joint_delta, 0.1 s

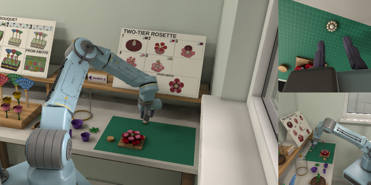R joints 132 -60 125 96 -81 -68 93, 622 189 60, 16 27 -95, 91 -42 3, 35. Torso joints 460. Camera -261 -729 775, 61 67 -42, 75 -66 5

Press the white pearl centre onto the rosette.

R518489518483514497535500
